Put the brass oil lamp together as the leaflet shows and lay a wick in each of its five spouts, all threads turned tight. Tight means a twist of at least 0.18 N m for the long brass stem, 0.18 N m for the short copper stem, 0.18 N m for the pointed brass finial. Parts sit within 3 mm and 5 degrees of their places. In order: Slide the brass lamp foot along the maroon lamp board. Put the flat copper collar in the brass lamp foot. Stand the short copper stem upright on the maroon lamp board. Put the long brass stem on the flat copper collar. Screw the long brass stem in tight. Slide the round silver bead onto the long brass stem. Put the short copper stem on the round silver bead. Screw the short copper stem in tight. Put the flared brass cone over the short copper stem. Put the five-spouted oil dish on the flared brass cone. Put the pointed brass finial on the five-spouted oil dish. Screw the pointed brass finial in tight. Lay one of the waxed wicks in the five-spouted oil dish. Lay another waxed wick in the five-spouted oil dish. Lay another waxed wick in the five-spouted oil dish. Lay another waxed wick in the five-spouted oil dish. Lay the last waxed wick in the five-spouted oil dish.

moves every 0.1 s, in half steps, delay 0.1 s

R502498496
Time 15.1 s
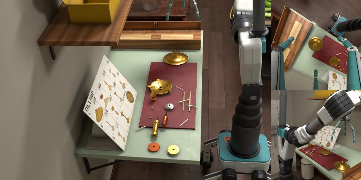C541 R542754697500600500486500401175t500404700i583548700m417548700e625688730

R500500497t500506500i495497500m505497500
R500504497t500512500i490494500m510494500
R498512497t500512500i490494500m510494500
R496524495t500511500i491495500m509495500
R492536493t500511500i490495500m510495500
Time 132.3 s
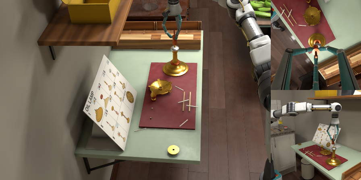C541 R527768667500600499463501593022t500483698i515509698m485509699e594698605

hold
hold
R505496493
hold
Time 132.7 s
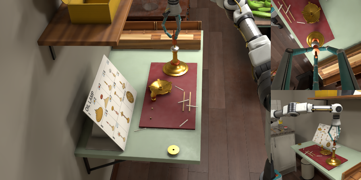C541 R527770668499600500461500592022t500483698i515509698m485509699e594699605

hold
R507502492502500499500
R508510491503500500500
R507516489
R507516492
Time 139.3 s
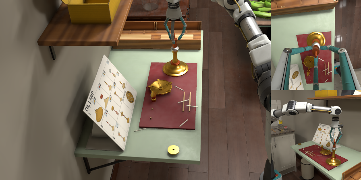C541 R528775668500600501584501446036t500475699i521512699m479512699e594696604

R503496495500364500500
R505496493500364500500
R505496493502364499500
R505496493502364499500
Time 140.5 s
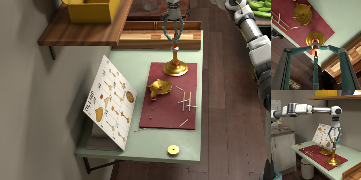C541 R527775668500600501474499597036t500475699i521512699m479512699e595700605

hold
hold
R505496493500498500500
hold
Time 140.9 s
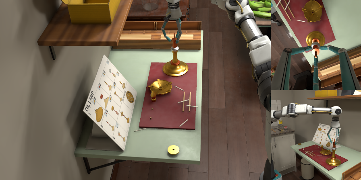C541 R527775668500600501456499590036t500475699i521512699m479512699e595700605

hold
R503496495500506500500t500502500i498499500m501499500
R503496495500514500500t500508500i493496500m506496500
R503496495500534500500t500511500i490494500m509495500
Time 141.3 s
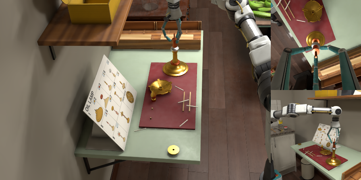C541 R527775668500600501459499591032t500478699i519511699m480511699e595700605

R505498493501556502500t500510500i491495500m509495500
R506498495501590502500t500502499i497499499m503498499
R506498495500618503500t500507496i490496495m508494495
R506498495498638501500t500510495i486493493m512491494
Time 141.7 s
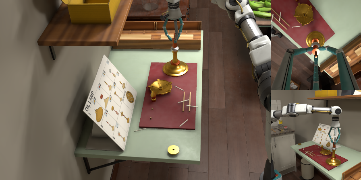C541 R528775668500600501504499600024t500481699i516508700m484510699e595699605

R505498493500644503500m511492495
R505496493500646503500t500511496i485493494m513491495
R505496493500646503500t500512496i484492494m515490494
R505496493500648503500t500514496i481490493m517488494e488506502
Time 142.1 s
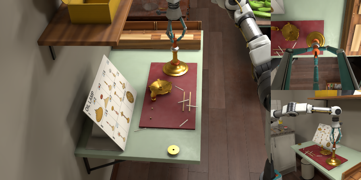C541 R528775668499600501579500561022t500482698i515508699m485509698e595698605

R505496493498648501500
R505496493498648501500
R505496493500646503500m516488493
R503496495501646502500
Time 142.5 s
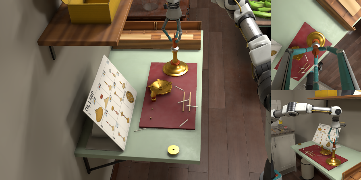C541 R528775668500600501597501477022t500482698i515508699m485509698e595697605

R505496493501646502500
R503496495498648501500
R503496495500648503500
R503496495500648503500
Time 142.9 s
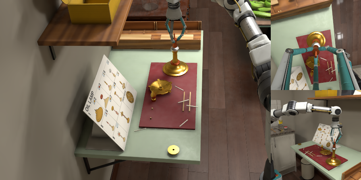C541 R528775668500600501544501410022t500483698i515508699m485509698e594695604

R503496495500646503500
R503496495500646503500
R503496495498646501500e486506498
R503496495498648501500
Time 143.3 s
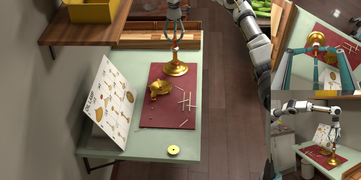C541 R528775668499600501459501409022t500482698i515508699m485509698e594693603

R503496495498648501500
R503496495501646502500
R503496495501646502500
R503496495500646503500
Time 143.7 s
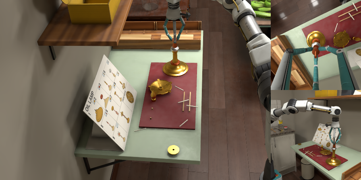C541 R528775668500600501404500473022t500482698i515508699m485509698e593691602

R503496495500644503500
R505496496498626501500
R505496496500600500500
R505496496500562500500t500511496i485492494m513489494
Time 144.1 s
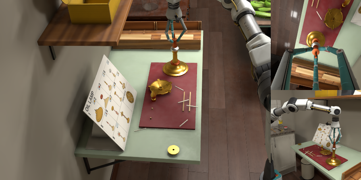C541 R528775668500600501412499548022t500482698i515508699m485509698e591689601

Rt500509497i487493495m511491495
Ri488494496m510491496
hold
Rt500511497i486493495m512490495
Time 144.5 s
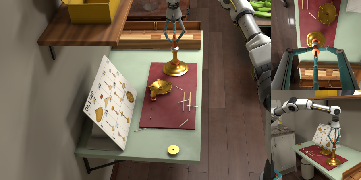C541 R527775668500600501419499559023t500482698i515508699m484509698e591689601

Rt500509498i488494496m510492496
R505496493500498500500t500503499i496498499m503497499
R505496493500494500500t500499500i501500500m499500500
R505496493500474500500t500499500i501501500m499501500
R505496496500448500500t500498500i502501500m499501500
R503496495500414500500t500497500i502501500m498501500
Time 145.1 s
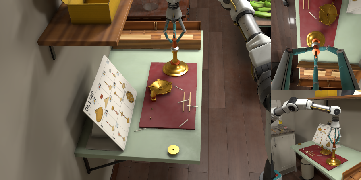C541 R528775668500600501414499552026t500481699i517510699m483510699e591689601

R503496495502388499500i503501500m498501500
R503496495502372499500m498501500
R503496495502366499500t500498500i503502500m498501500
R503496495502364499500m498501500
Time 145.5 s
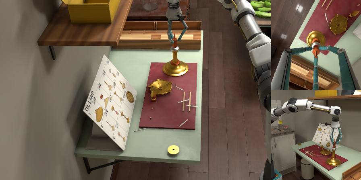C541 R528775668500600501401500488032t500478699i520511699m481511699e592691602

R503498495502364499500t500498500
R503498495500364497500t500499501m499501501e496532508
R503496495500364497500t500499501
R503496495500364497500
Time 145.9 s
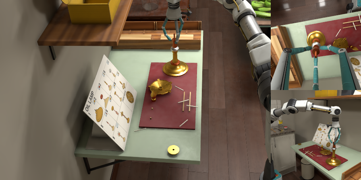C541 R527775668500600501441501419036t500476699i521512699m479512699e593694603

R505496493502364499500
R505496493502364499500
R505496493500364500500
R506498495502364499500
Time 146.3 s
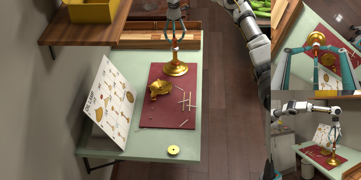C541 R528775668500600501518501402037t500475700i521512699m479512700e594696604

R503496495502364499500
R503496495502364499500
R503496495500364497500
R503496495500364497500
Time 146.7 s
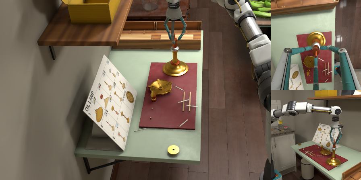C541 R528775668499600501584501446037t500475700i521512699m479512700e594697604

R505496493502364499500
R505496493500364500500
R505496493500364500500
R505496493502364499500
